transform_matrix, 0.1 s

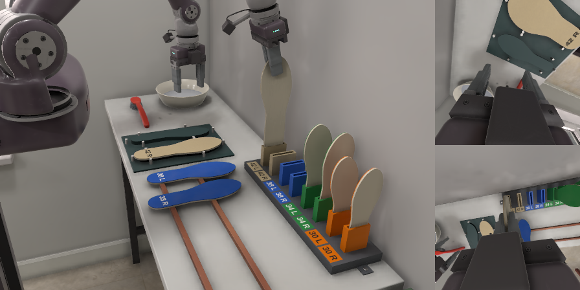R 593 -44 288, 26 1 -97, -1 -100 -1, 9. L 462 258 162, 1 1 -100, -96 -26 -1, 71. Base. Camera 118 -947 598, 30 84 -46, 94 -34 0
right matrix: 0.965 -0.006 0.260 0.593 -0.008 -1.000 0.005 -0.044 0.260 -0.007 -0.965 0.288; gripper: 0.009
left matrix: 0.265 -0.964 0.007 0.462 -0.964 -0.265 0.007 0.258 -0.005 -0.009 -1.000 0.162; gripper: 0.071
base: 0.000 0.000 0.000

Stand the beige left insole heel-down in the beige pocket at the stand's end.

right matrix: 0.965 -0.006 0.262 0.593 -0.008 -1.000 0.005 -0.044 0.262 -0.007 -0.965 0.264; gripper: 0.000
left matrix: 0.266 -0.964 0.006 0.462 -0.964 -0.266 0.006 0.258 -0.005 -0.007 -1.000 0.161
